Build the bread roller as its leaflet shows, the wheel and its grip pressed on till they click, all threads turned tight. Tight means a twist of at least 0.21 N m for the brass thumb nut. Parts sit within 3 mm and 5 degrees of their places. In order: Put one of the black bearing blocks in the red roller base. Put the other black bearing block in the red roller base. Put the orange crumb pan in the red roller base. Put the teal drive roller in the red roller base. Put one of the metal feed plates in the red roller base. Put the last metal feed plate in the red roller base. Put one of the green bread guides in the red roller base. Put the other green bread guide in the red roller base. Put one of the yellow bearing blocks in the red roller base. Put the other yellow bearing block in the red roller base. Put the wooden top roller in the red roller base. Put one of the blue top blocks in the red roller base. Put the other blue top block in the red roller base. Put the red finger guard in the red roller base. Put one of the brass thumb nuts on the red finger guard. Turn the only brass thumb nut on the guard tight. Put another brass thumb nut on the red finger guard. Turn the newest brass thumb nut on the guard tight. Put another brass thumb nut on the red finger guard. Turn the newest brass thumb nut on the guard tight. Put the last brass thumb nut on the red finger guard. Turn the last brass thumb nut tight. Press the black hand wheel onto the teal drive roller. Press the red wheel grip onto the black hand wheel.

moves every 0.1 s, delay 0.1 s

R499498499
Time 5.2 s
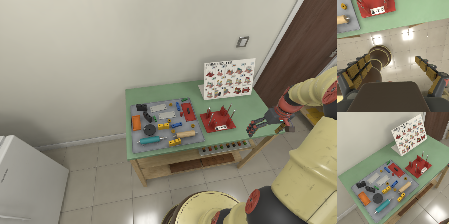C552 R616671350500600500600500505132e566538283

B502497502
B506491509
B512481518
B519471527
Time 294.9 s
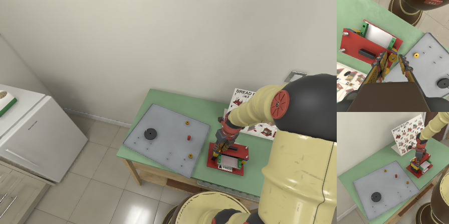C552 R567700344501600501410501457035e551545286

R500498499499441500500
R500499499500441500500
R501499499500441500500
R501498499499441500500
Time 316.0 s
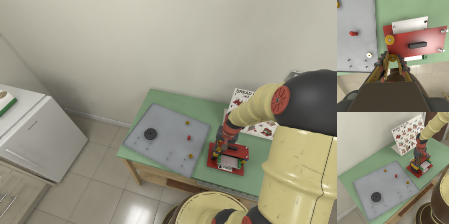C552 R567701344501600500583499444024e552544287

R500499499501560500500
R500499499501559500500
R500499499501559500500
R501499499501559500500
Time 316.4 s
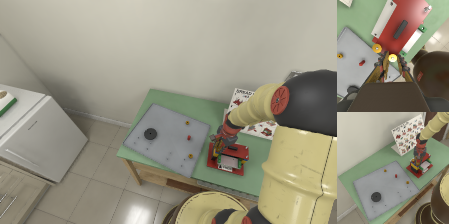C552 R567701344501600500515500401024e552544287

R501499499501560500500
R501499499501560499500
R501499498502559499500
R501499498502559499500
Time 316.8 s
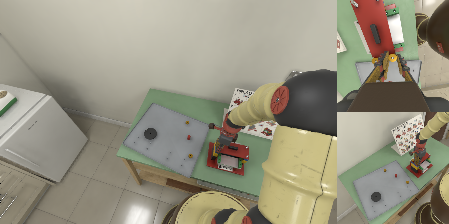C552 R567701344501600500437501422024e552544287

R501499498501559500500
R501499498501560500500
R501499498501556500511
R501499498501537500500
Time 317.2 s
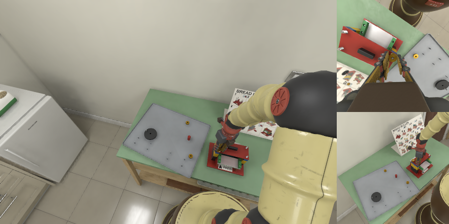C552 R567701344501600501400501492024e552544287

hold
hold
hold
R500498499
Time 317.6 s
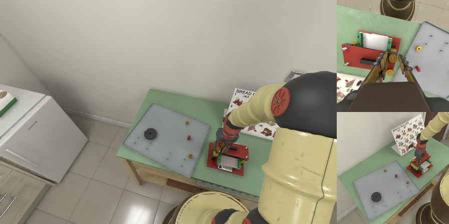C552 R567701344501600501400501505036e552544287

R500498499499497500500
R500498499499479500500
R500499499500459500500
R500499499500447500500
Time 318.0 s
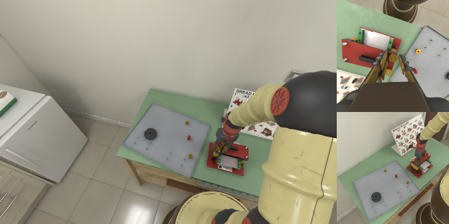C552 R567701344501600500402501478036e552544287

R500499499500445500500
R500498499499445500500
R500498499499446500500
R500498499500446500500
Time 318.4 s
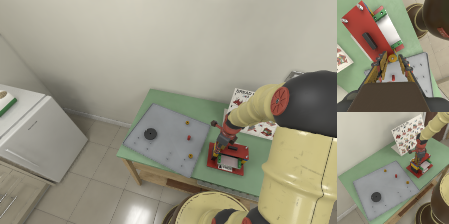C552 R567701344501600500445501417036e552544287

R500499499500445500500
R501499499500445500500
R501499499499445500500
R501499499499446500500
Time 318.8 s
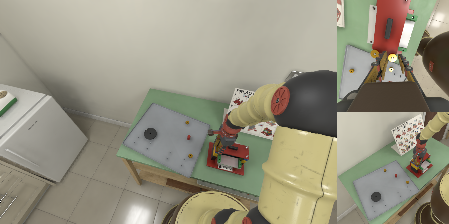C552 R567701344501600501517500402036e552544287

R500499499499445500500
R500498499500445500500
R500498499500445500500
R500498499500446500500
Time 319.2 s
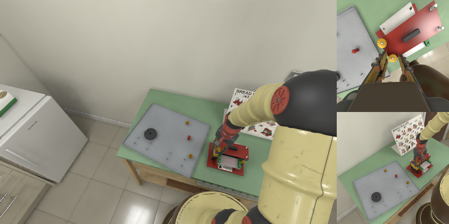C552 R567701344501600501581500441036e552544287

R500499499499445500500
R500499499499445500500
R500499499500445500500
R500498499500446500500
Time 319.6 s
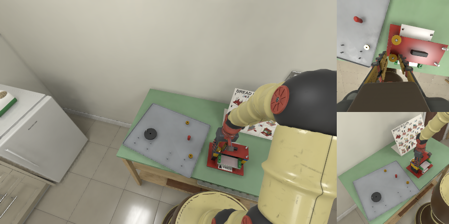C552 R567701344501600500599499513036e552544287

R500498498500446499500
R500498499500445499500
R500499499499448500500
R501499499499466500500
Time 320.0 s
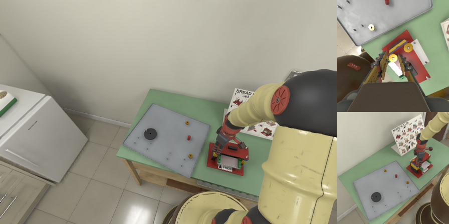C552 R567701344501600501564499577036e552544288

hold
hold
hold
hold
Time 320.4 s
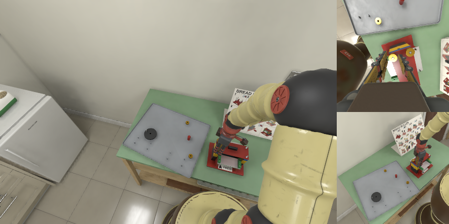C552 R567701344501600500554499584036e552544288

R499498500
R499498500500500500464
hold
hold
hold
